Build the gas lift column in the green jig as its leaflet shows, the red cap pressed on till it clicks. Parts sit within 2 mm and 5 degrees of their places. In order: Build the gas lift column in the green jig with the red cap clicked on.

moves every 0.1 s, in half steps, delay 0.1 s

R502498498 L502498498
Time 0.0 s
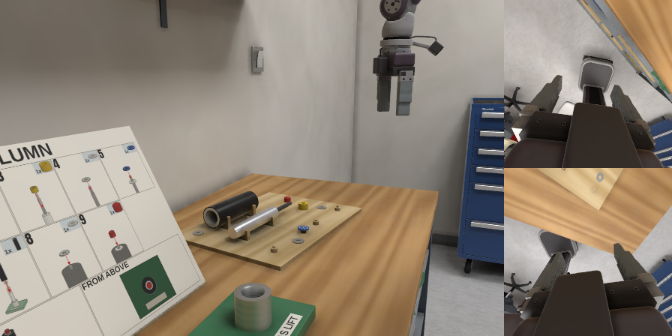C513 R581526500499600501490499599094e618417471 L580534351500600500490500599094e619419351

B500499503
B500498510
B501496519
B502494528
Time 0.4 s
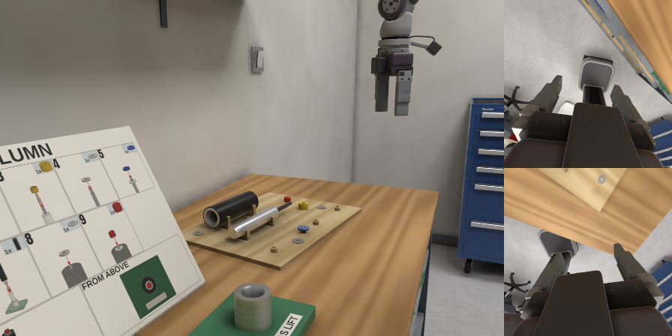C513 R579526498499600500488499599094e617417471 L581534350500600500488500599094e619419350

R502498500 B502492538
B502491547
B503489555
B503488563
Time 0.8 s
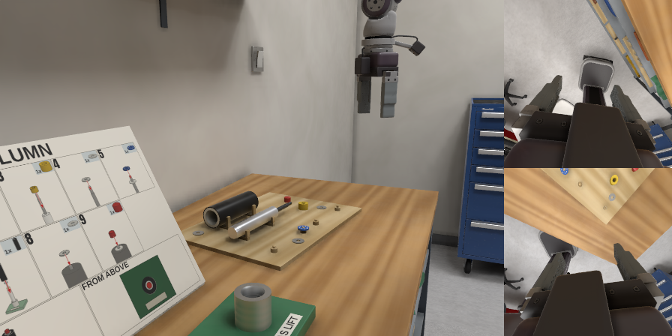C513 R566526490499600500476500597094e609417467 L586534342500600500476500597094e624419348

B503487569
B504485574
B505484578
B505484581
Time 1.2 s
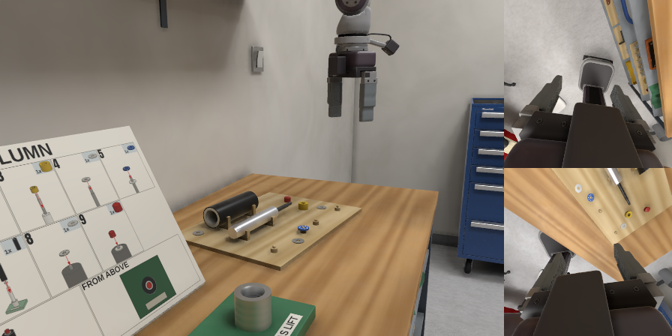C513 R548525471499600500456499590094e594417459 L598534331500600500456500590094e633419345

L502500501 B504484582
B504484582
B504484583
B505484581
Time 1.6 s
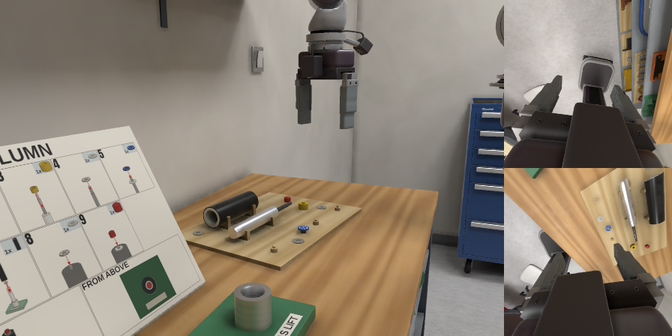C513 R531526446499600500436500577094e580417445 L614534322500600500436500577094e644419343

B504484577
B504485572
B503487567
B503488560
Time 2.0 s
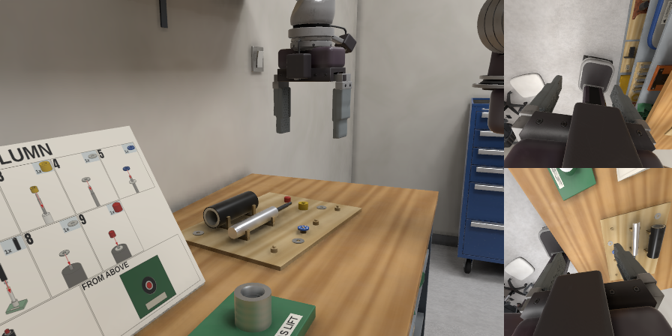C513 R521526419499600500420500561094e569417429 L630534317500600500420500560094e655419345

B503490553
B502491544
B502493536
B501495526
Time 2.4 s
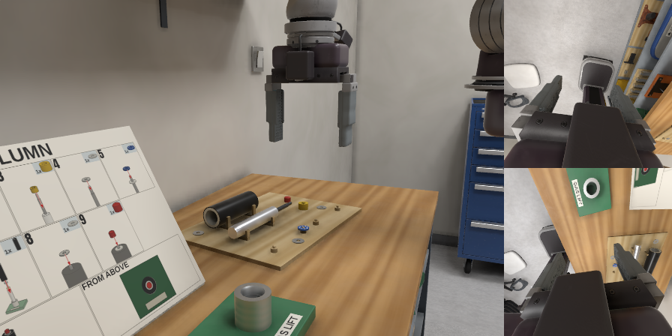C513 R519526400499600500412499548094e564417416 L641535316500600500412500548094e662419347

B501497516
hold
hold
hold
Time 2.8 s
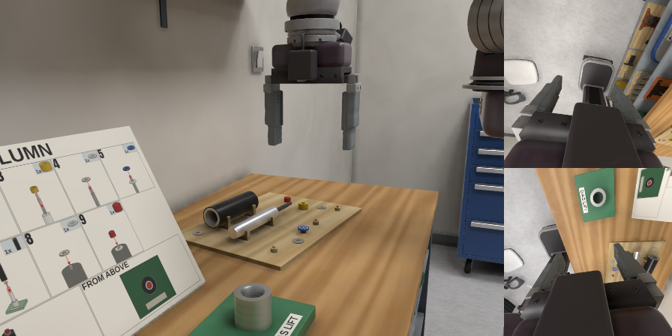C513 R518526395499600500410499544094e563417412 L644534315500600500410500544094e665419348

B500500500 E493501
E471504
E439509
E405514
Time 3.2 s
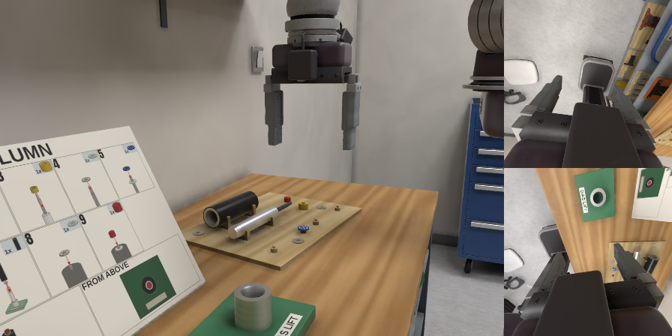C513 R518526395499600500410499544094e563417412 L644534315500600500410500544094e665419348

E378519
E361521
E356522
E366520
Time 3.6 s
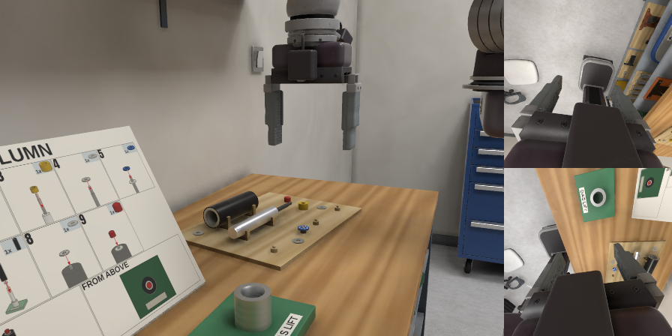C513 R518526395499600500410500544094e563417412 L644534315500600500410500544094e665419348

E389517
E422512
hold
hold
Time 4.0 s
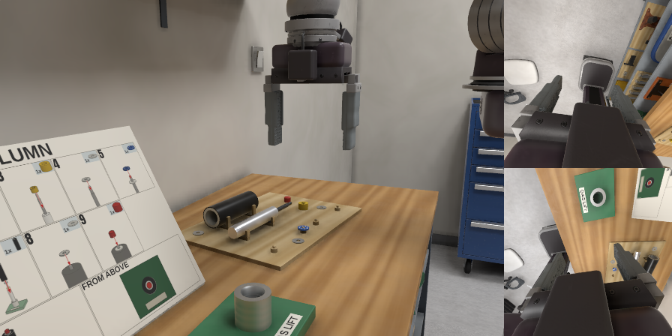C513 R518526395499600500410500544094e563417412 L644534315500600500410500544094e665419348

hold
hold
hold
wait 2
R501500506500506500500
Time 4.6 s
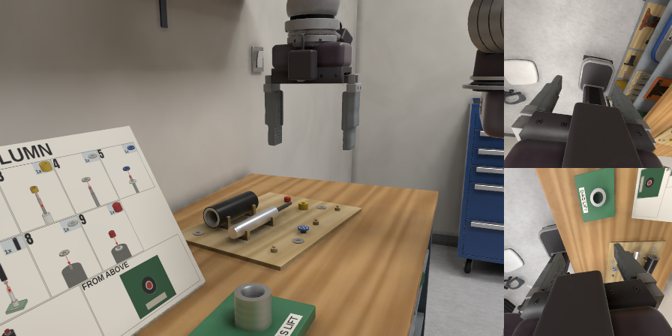C513 R518526395499600500410500544094e563417412 L644534315500600500410500544094e665419348

R499504510498512500500
R498508516496522500500
R498510522494528499496
R497512526494534499500
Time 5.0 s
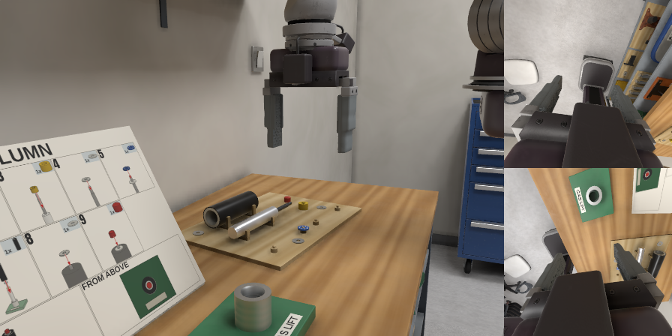C513 R518527398499600498416501555092e562418413 L644534315500600500410500544094e665419348

R495514529494536499500
R493514529494538499500
R495514529494538499497
R495514531494538499500
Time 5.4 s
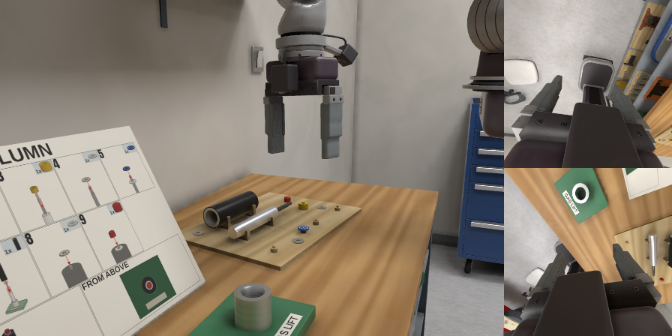C513 R516531404500600493434505575087e559419416 L644534315500600500410500544094e665419348

R495514531494536499500
R495512529494536499500
R495514529494538497496
R495514529494538497500
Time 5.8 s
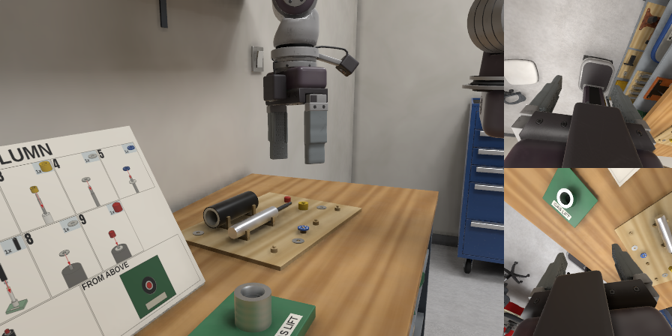C513 R514534410499599488457510590083e556421421 L644534315500600500410500544094e665419348

R495514529494536497500
R495514529494536497500
R495514529494538497497
R495514529494538497500
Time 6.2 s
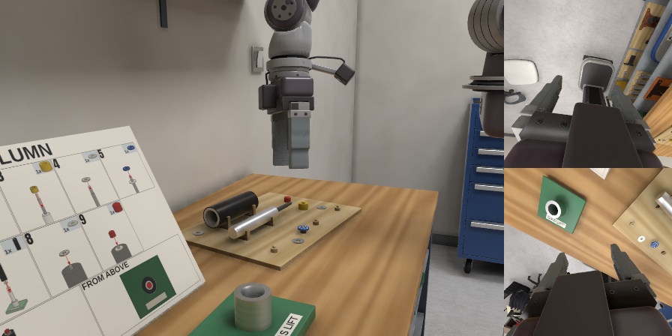C513 R513538416498599483484516597080e553423425 L644534315500600500410500544094e665419348

R493514529494536497500
R493514531494536497500
R495514531494538497496
R495514529491538495500
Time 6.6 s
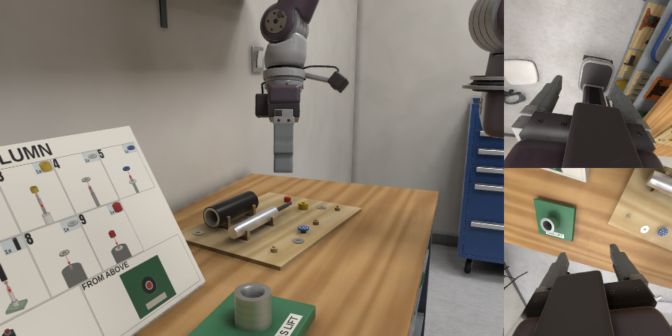C513 R511541422496598479512522597076e551426431 L644534315500600500410500544094e665419348

R495514529491536495500
R493514529491536495500
R493514529493536495497
R493514529493536495500
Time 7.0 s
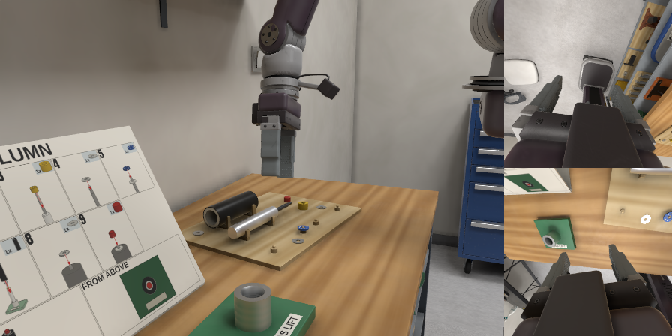C513 R509545428494596474539527588073e548430436 L644534316500600500410500544094e665419348

R493514531491536495500
R495514531491538495500
R493514531491536495496
R493514529491536495500
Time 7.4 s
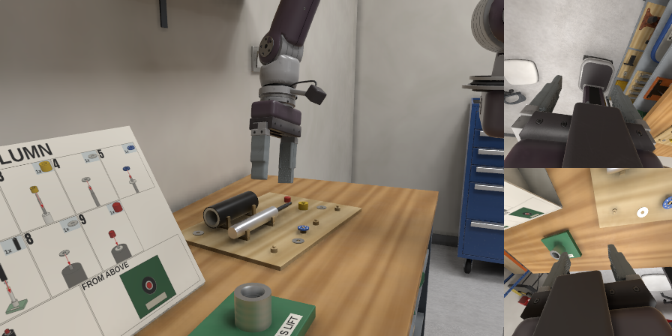C513 R507548435490595470562529573069e546433442 L644534316500600500410500544094e665419348

R493514529491536493500
R493514531491536493500
R493514531489536493496
R491514531489536493500
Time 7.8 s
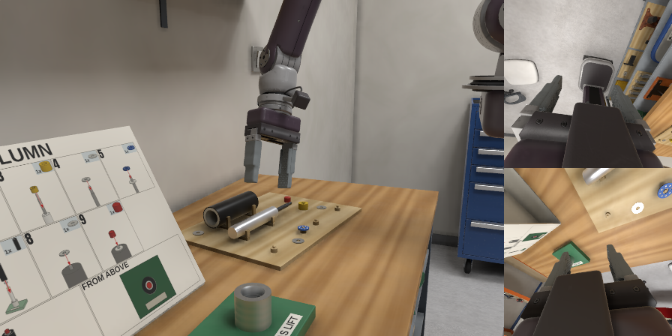C513 R505552441487593466581530551065e545437448 L644534316500600500410500544094e665419348

R493516531489536493500
R491516531489536493500
R493514531489534493497
R493514531489534493500
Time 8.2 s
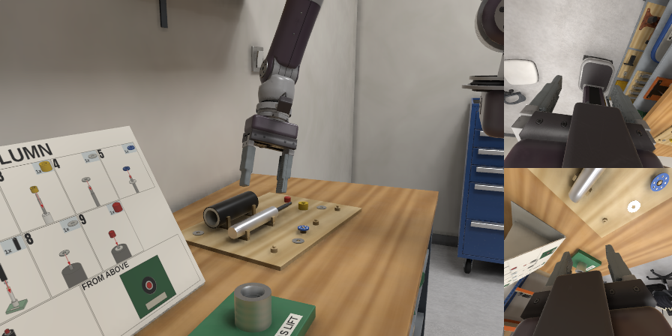C513 R503555448483591462592528525062e544442455 L644534316500600500410500544094e665419348

R493516531489536491500
R491516531489536491500
R491516531489534491496
R491514533487534493500
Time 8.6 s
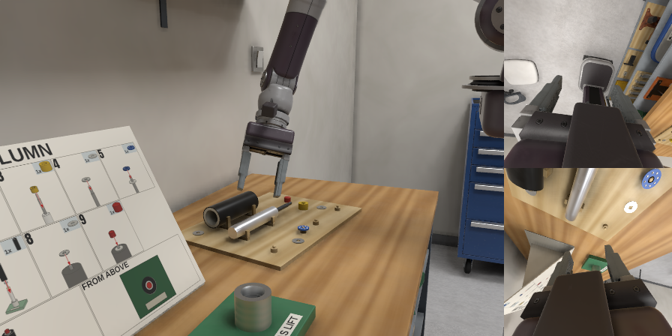C513 R501559455478589459597523498058e543447461 L644534316500600500410500544094e665419348

R491514531487534491500
R491516533487534491500
R491516533487534491496
R491516533485534492500
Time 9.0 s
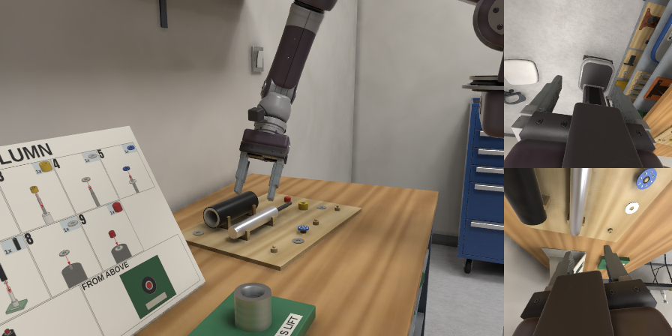C513 R499562461474586457596516475058e543453467 L644534316500600500410500544094e665419348

R491514531485534492500
R491514529487530491500
R495514527489526491500
R496510521491520495500
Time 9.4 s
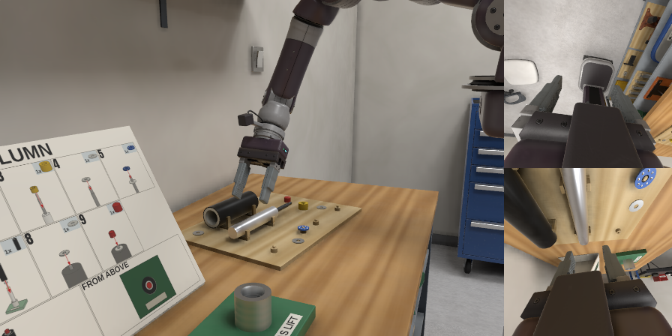C513 R497567468469583454586504449054e544460472 L644534316500600500410500544094e665419348

R497504512494514497497
R499500506
hold
hold
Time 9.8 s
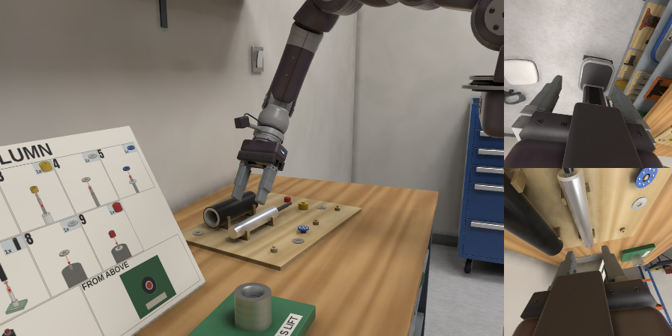C513 R496568471467582453582500442051e544463475 L644534316500600500410500544094e665419348

hold
hold
hold
hold
R504496498
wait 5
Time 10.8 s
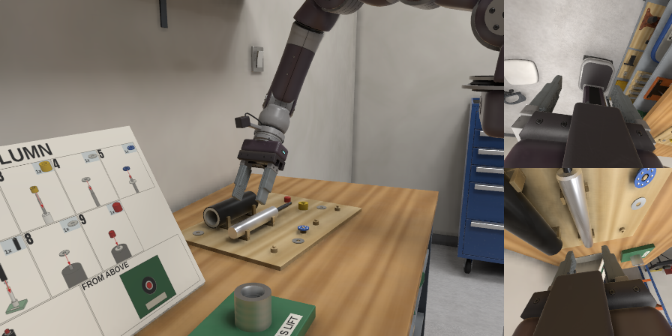C513 R496568471467582453582500442051e544462474 L644534316500600500410500544094e665419348

hold
R504508502
R505522506
R507536505
R505544506502502500500
R504546504
